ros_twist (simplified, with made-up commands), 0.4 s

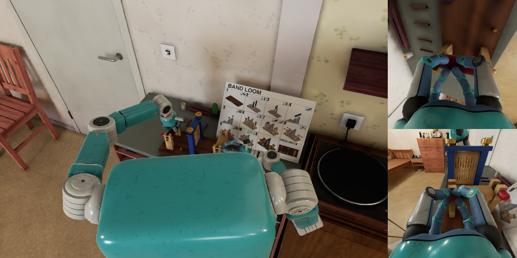R 454 -140 119, 40 91 -6, 63 -32 -70, 8, tips 0 -9 120, 10 0 121, 0 12 122, -12 0 122. L 614 88 126, 30 -12 -95, -89 -39 -23, 21, tips 0 19 123, 18 0 123, 0 -16 121, -7 0 117. Base. Camera -373 -67 1125, 69 4 -72, -2 -100 -8

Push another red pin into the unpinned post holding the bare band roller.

right_twist: {linear: {x: -0.011, y: -0.025, z: 0.000}, angular: {x: 0.00, y: 0.00, z: 0.00}}
right_gripper: {position: 0.000}
right_thumb: {thumb_x: 0.000, thumb_y: 0.000, thumb_z: 0.000}
right_index: {index_x: 0.000, index_y: 0.000, index_z: 0.000}
right_middle: {middle_x: 0.000, middle_y: 0.000, middle_z: 0.000}
right_ring: {ring_x: 0.000, ring_y: 0.000, ring_z: 0.000}
left_twist: {linear: {x: 0.000, y: 0.000, z: 0.000}, angular: {x: 0.00, y: 0.00, z: 0.00}}
left_gripper: {position: 0.031}
left_thumb: {thumb_x: 0.000, thumb_y: 0.000, thumb_z: 0.000}
left_index: {index_x: 0.000, index_y: 0.000, index_z: 0.000}
left_middle: {middle_x: 0.000, middle_y: -0.010, middle_z: 0.005}
left_ring: {ring_x: -0.029, ring_y: 0.000, ring_z: 0.007}
cmd_vel: {linear: {x: 0.000, y: 0.000}, angular: {z: 0.000}}
